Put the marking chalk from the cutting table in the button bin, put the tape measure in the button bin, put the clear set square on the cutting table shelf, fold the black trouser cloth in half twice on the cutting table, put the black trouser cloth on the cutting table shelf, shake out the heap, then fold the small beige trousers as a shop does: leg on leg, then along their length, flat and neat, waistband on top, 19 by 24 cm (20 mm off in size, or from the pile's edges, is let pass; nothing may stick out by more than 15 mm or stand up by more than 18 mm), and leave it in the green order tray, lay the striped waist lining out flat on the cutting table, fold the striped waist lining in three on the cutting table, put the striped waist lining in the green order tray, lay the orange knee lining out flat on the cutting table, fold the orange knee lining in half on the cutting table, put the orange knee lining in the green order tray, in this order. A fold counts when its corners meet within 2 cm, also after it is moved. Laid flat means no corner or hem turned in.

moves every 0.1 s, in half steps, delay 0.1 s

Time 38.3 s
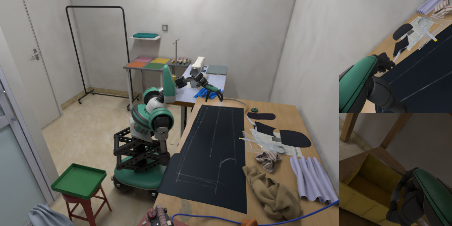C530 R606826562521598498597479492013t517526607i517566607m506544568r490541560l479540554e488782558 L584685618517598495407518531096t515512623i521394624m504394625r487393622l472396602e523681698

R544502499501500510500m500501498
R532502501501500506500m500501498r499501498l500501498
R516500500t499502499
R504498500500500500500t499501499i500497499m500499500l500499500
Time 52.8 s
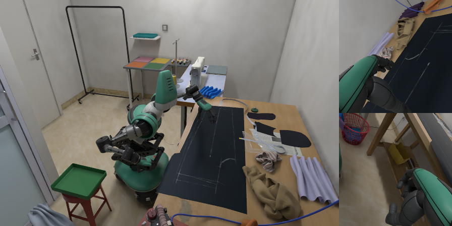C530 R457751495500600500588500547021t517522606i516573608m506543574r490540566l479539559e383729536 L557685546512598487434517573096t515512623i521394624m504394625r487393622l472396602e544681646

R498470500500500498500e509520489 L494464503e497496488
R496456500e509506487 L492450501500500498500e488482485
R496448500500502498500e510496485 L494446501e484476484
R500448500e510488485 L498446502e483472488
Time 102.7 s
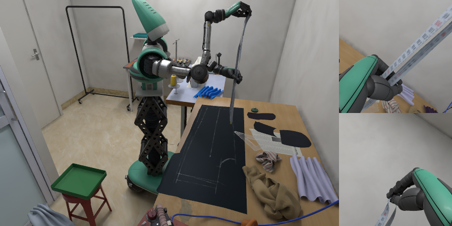C530 R610530575590542493542409496000t514544624i525546624m507551625r490543556l478542551e540600530 L610622568526526407404500473000t515461625i521449626m504449626r488449622l472442609e525645667

Lt500493500l500506500
Lt500497499i500500499m500498499r500498500l500502500
Lt502483493i499510496m500504497r500501500l500504500
Lt503471488i498517493m501508496
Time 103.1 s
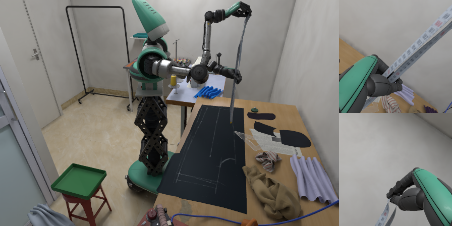C530 R610530575590542493542409496000t514544624i525546624m507551625r490543556l478542551e540600530 L610622568526526407404500473000t515460626i521449626m504452626r488453622l472448610e525645667

Lt504467485i498520491m501510495
Lt504469486
hold
Li498520491
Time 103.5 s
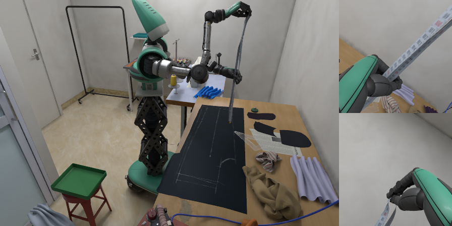C530 R610530575590542493542409496000t514544624i525546624m507551625r490543556l478542551e540600530 L610622568526526407404500473000t515455625i521449626m506452626r488453622l472451610e525645667

R500498496 L498498500502500500500
R500498482498500502500 L500496502504502502500
R502498466498498504500 L500492504508502501500
R502496447501498506500e487496469 L501488506514502503500
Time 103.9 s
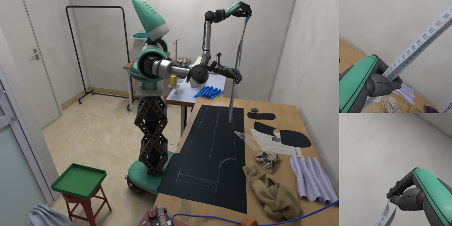C530 R610530573590543493543410497000t514544624i525546624m507551625r490543556l478542551e540600529 L610622568526527407404500473000t515455625i521448626m506452626r488453622l472451610e525644667

R503494435501498506500e482496460 L501488506517500504500
R503494431499498506500 L501486506517500504500
R505494431501498508500 L501486506517502504500
R505496433501498508500 L503484508519502504500
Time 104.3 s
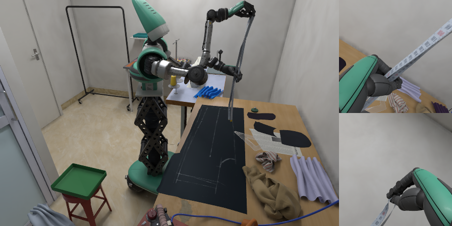C530 R611530561588547494547412498000t514544624i525545624m507552625r490543556l478542551e536600522 L610620570525537411404500473000t515455625i521448626m506452626r488453622l472451610e529640668

R505500435499498508500 L503484508519502504500
R509508433499498508500 L501484508519502504500
R509510433499498508500 L501484508519502504500
R511514432499500508500 L501484508521502504500
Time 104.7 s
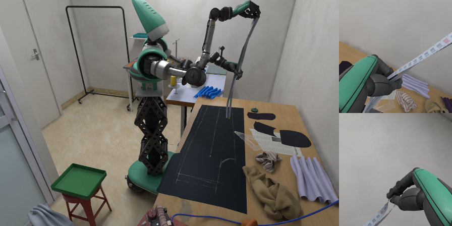C530 R612530547585552496552415498000t514544624i525545624m507552625r490543556l478542551e532600516 L611618571522550416403501475000t515455625i521448626m506452626r488453622l472451610e533634669

R511516436501500508500 L503484506521502504500e520460500
R510518439501498508500 L503484508521502504500
R510522441499498508500 L503484510521502504500
R510528441499498510500 L501484508521502506500
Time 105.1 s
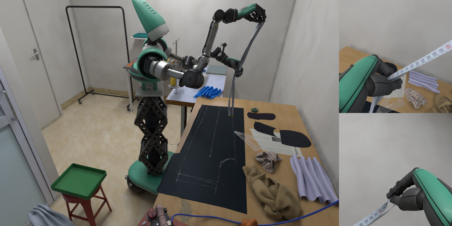C530 R614534533582557497557418499000t514544624i525545624m507552625r490543556l478542551e528601511 L611615573520562424403502476000t515454625i521448626m506452626r488453622l472451609e537626668

R510530441501498510500 L501484508521502506500
R510532441501498508500 L501484508521502504500
R510536445499498508500 L501484508521502504500
R509540449499498510500 L503484508521502504500
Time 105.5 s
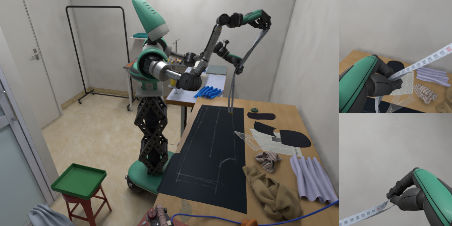C530 R616540520578563498563422500000t514544624i525545624m507552625r490543556l478542551e524603507 L611612575516574434402502478000t515454625i521448626m506452626r488453622l472451610e540619666

R507544453499498510500 L503484508521502506500
R509548455499498510500 L501484508521502506500
R510548457499498508500 L501484506521502504500e509456487
R508550459501498508500 L503484506521502504500e507450493
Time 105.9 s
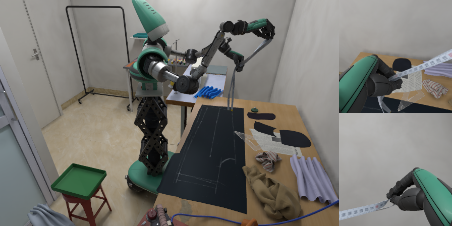C530 R618549511574567499567426501000t514544624i525545624m507552625r490543556l478542551e520606503 L612609577513582444402501480000t515454625i521448626m506452626r488453622l472451609e542611663

R506554463501498510500 L503484508521502504500e507444493
R507558467499498510500 L501486508523502506500e503442494
R507558473499498510500 L501484508523502506500e501442490
R505560473499498510500 L501484508521502504500e501446486
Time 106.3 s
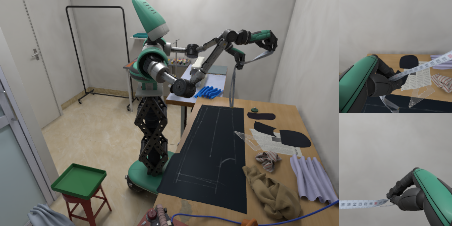C530 R619562501569573500573431502000t514544624i525545624m507552625r490543556l478542551e516609501 L612606579509591459402501482000t515454625i521448626m506452626r488453622l472451610e543600661

R505562475499498510500 L503484508519502504500e499452486
R506562481499498508500 L503484508519502504500e494454485
R505564489501498508500 L501488508517502504500e494460485
R505564491501498510500 L501486508514502503500
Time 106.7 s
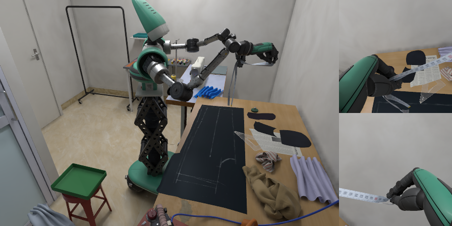C530 R620576496564577501577436504000t514544624i525545624m507552625r490543556l478542551e512614499 L612603582505596473401501483000t515454625i521448626m506452626r488453622l472451610e543589658

R503564494499498510500 L501486510514502503500
R504564496499498510500 L501486510514502503500e494470481
R504566500499498508500e481518494 L501486508512500503500e493470487
R503566506499498508500 L501486510e495478494
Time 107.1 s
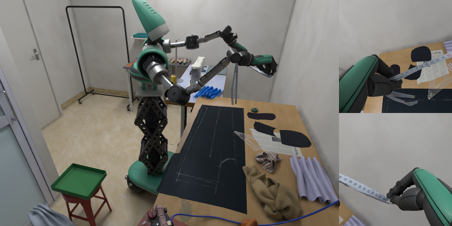C530 R621590495558581502581442505000t514544624i525545624m507552625r490543556l478542551e509618498 L612601584503599484401500485000t515454625i521448626m506452626r488453622l472451610e541583655

R501564512501498508500 L501484508e496482504
R502566516501498510500 L501486510e499486506
R502562516499498510500 L501486512e499486508
R502564518499498508500 L501488512e497486510
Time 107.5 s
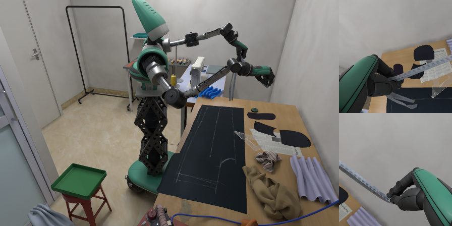C530 R621604497553585503584447506000t514544624i525545624m507552625r490543556l478542551e506622498 L613598585502599486401500484000t515454625i521448626m506452626r488453622l472451609e540578655

R502562522501498508500 L501486510e497484508
R501562526501498510500 L501488510e497486508
R499558528499498508500 L501486510e497486508
R499558532499498508500 L501488510e497488506
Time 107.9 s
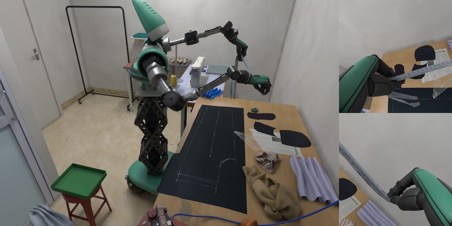C530 R622616501548588504587452507000t514544624i525545624m507552626r490543556l478542551e504627499 L613595587502599486401500484000t515454625i521448626m506452626r488453622l472451609e540575656

R499554530499498508500 L501486510e497486506
R499544524501498506500 L501490508e496488504
R500526516500498504500 L500492504e496490504
R499514508
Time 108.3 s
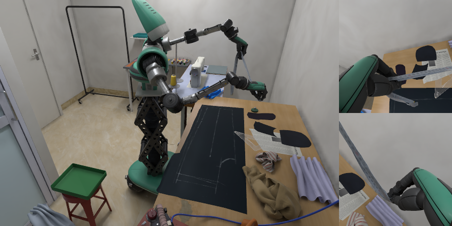C530 R621629507543590504590457509000t514544624i525545624m507552626r490543556l478542551e502630500 L613593590502599486401500484000t515454625i521448626m506452626r488453622l472451609e539573658

R500502500
hold
hold
hold
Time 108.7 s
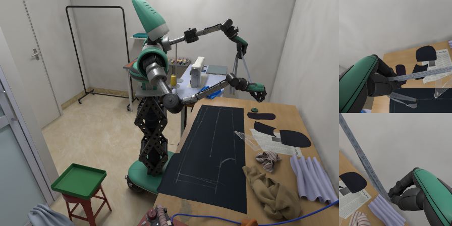C530 R621631508542591504590458509000t514544624i525545624m507552626r490543556l478542551e502631501 L613592590502599486401500484000t515454625i521448626m506452626r488453622l472451610e539572658

hold
hold
hold
hold
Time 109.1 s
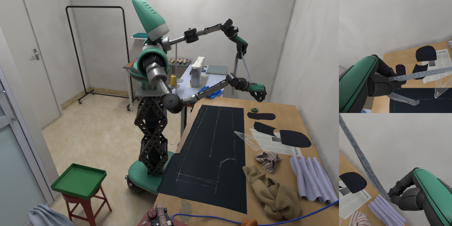C530 R621631508542591504590458509000t514544624i525545624m507552626r490543556l478542551e502631501 L613592590502599486401500484000t515454625i521448626m506452626r488453622l472451610e539572658

hold
hold
hold
hold
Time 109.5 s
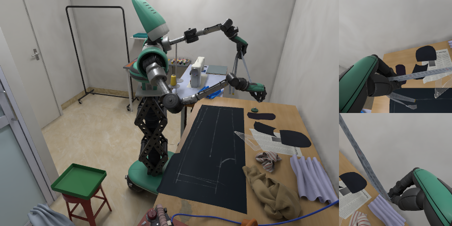C530 R621631508542591504590458509000t514544624i525545624m507552626r490543556l478542551e502631501 L613592590502599486401500484000t515454625i521448626m506452626r488453622l472451610e539572658

hold
hold
hold
hold
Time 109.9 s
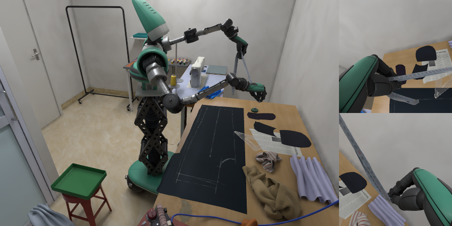C530 R621631508542591504590458509000t514544624i525545624m507552626r490543556l478542551e502631501 L613592590502599486401500484000t515454625i521448626m506452626r488453622l472451609e539572658

hold
hold
hold
hold
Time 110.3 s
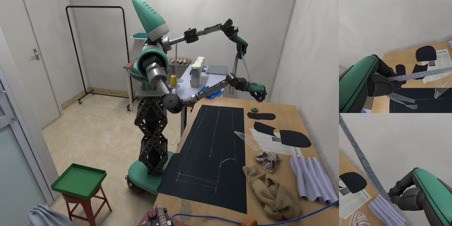C530 R621631508542591504590458509000t514544624i525545624m507552626r490543556l478542551e502631501 L613592590502599486401500484000t515454625i521448626m506452626r488453622l472451609e539572658

hold
hold
hold
hold
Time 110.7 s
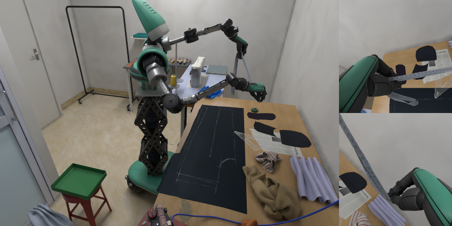C530 R621631508542591504590458509000t514544624i525545624m507552626r490543556l478542551e502631501 L613592590502599486401500484000t515454625i521448626m506452626r488453622l472451610e539572658

hold
hold
hold
hold
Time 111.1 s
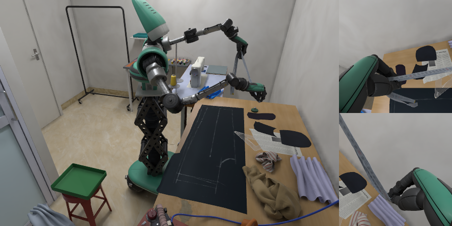C530 R621631508542591504590458509000t514544624i525545624m507552626r490543556l478542551e502631501 L613592590502599486401500484000t515454625i521448626m506452626r488453622l472451610e539572658

hold
hold
hold
hold
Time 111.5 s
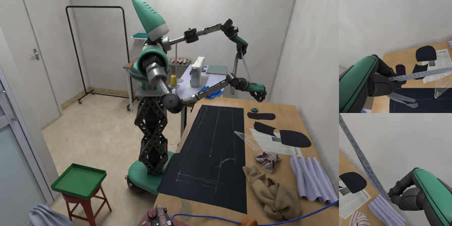C530 R621631508542591504590458509000t514544624i525545624m507552626r490543556l478542551e502631501 L613592590502599486401500484000t515454625i521448626m506452626r488453622l472451609e539572658

hold
hold
hold
hold
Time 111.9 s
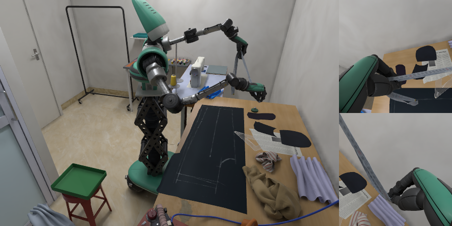C530 R621631508542591504590458509000t514544624i525545624m507552626r490543556l478542551e502631501 L613592590502599486401500484000t515454625i521448626m506452626r488453622l472451609e539572658

hold
hold
hold
hold
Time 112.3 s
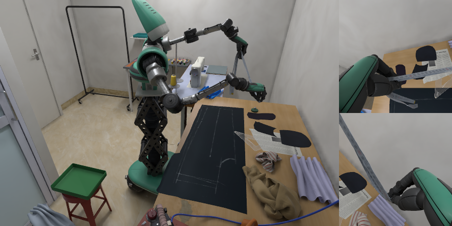C530 R621631508542591504590458509000t514544624i525545624m507552626r490543556l478542551e502631501 L613592590502599486401500484000t515454625i521448626m506452626r488453622l472451609e539572658

hold
hold
hold
R501508508500500504500
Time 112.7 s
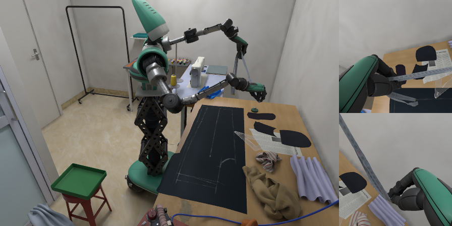C530 R621631508542591504590458509000t514544624i525545624m507552626r490543556l478542551e502631501 L613592590502599486401500484000t515454625i521448626m506452626r488453622l472451609e539572658

R502520518499500506500
R503532528497500510500 L500500502
R506538534497500514500
R506542538500500516500
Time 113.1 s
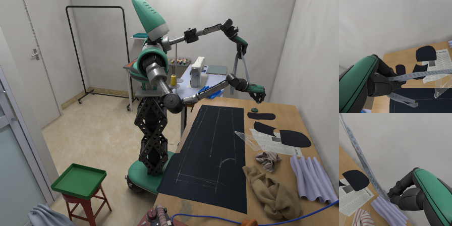C530 R622635511538593504592462509000t514544624i525545624m507553626r490543556l478542551e503631502 L613592590502599486401500484000t515454625i521448626m506452626r488453622l472451610e539572658

R506544540500500516500
R506544538498500516500
R506542538498500516500
R506544538498500516500
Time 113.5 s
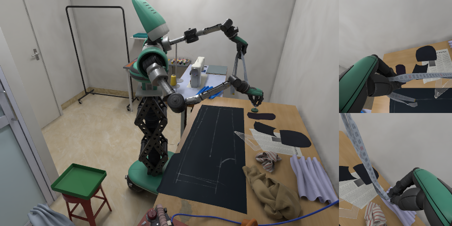C530 R623644519526596503596473510000t514545624i525545624m507553626r490543556l478542551e508633506 L613593590502599486401500484000t515454625i521448626m506452626r488453622l472451609e539572658

R506544536497500514500
R503534530499500512500
R502524522499500510500
R501512512
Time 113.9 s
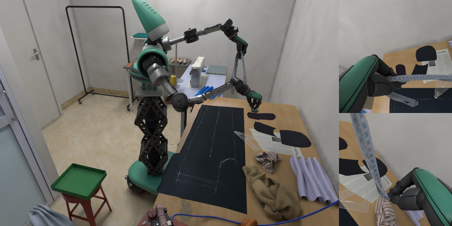C530 R623653527516599502598484510000t515545624i525546624m507553626r490543556l478542551e512634510 L614593590502599486401500484000t515454625i521448626m506452626r488453622l472451610e539572658

hold
hold
hold
Rt504526487m498485492
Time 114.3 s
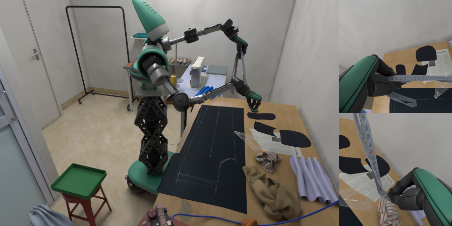C530 R624655528513599501599486510000t515545624i526546624m507553626r490543556l478542551e513634511 L613593590502599486401500484000t515454625i521448626m506452626r488453622l472451610e539572658

Rt502514493i496498498m499494495r500499502l500499501
Rt501490500i499515502m500511499r500499504l500499503
Rt501472501i500526502m501519499r500496507l501497506
Rt502468501i501526501m500520500r500498508l501498507
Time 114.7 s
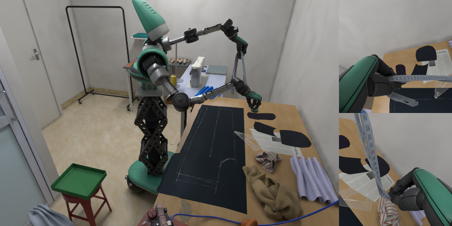C530 R624655528514599501599486510000t514546623i524547624m506554625r490543557l478541551e513634511 L613593590502599486401500484000t515454625i521448626m506452626r488453622l472451610e539572658

Rt500473500i499520499m500519500
Rt500490499m500509500
Rt500498500i499504500l500500501
hold
